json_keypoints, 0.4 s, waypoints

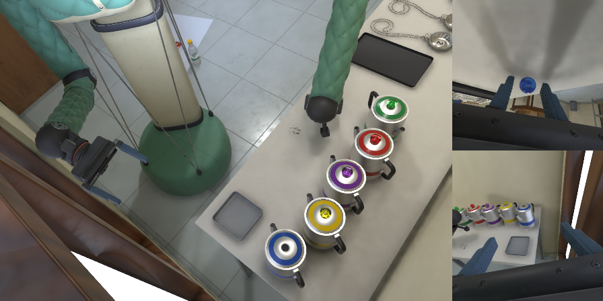R 668 117 281, 49 82 -30, 86 -51 5, 110. L 349 674 21, -63 24 -74, -35 -94 0, 46. Camera 1045 438 981, -51 -10 -86, 9 98 -16
{"right": {"points": [608.3, 19.1, 317.4, 611.6, 149.8, 278.2, 723.6, 84.1, 284.1]}, "left": {"points": [425.1, 646.0, 109.0, 337.3, 643.4, 20.8, 360.7, 705.4, 20.6]}}

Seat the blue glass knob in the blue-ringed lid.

{"right": {"points": [608.3, 18.9, 317.1, 611.6, 149.6, 278.0, 723.6, 83.9, 284.0]}, "left": {"points": [423.7, 646.1, 106.3, 343.1, 663.0, 18.1, 352.6, 687.4, 17.9]}}
